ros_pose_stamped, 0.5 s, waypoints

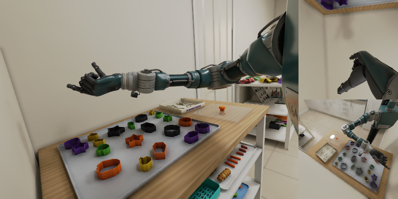R 635 -96 1152, 78 21 59, 19 82 -54, 72, tips 15 -12 123, 15 105 124, 6 44 74, -10 40 66, -21 39 59. Base. Camera 179 228 1147, 51 -83 -21, -86 -49 -12
pose: {position: {x: 0.6352, y: -0.0963, z: 1.1515}, orientation: {x: -0.217, y: 0.398, z: -0.209, w: 0.867}}
gripper: {position: 0.0718}
thumb: {thumb_x: 0.0151, thumb_y: -0.0123, thumb_z: 0.1230}
index: {index_x: 0.0150, index_y: 0.1054, index_z: 0.1237}
middle: {middle_x: 0.0059, middle_y: 0.0435, middle_z: 0.0741}
ring: {ring_x: -0.0100, ring_y: 0.0400, ring_z: 0.0662}
little: {little_x: -0.0214, little_y: 0.0390, little_z: 0.0593}
base: {forward: 0.0000, left: 0.0000, turn_left: 0.000}

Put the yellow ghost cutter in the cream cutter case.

pose: {position: {x: 0.6840, y: -0.1993, z: 1.1130}, orientation: {x: 0.213, y: 0.720, z: -0.076, w: 0.656}}
gripper: {position: 0.0721}
thumb: {thumb_x: 0.0149, thumb_y: -0.0120, thumb_z: 0.1231}
index: {index_x: 0.0154, index_y: 0.1057, index_z: 0.1242}
middle: {middle_x: 0.0060, middle_y: 0.0441, middle_z: 0.0741}
ring: {ring_x: -0.0104, ring_y: 0.0402, ring_z: 0.0659}
little: {little_x: -0.0214, little_y: 0.0387, little_z: 0.0598}
base: {forward: -0.0002, left: -0.0002, turn_left: 0.000}
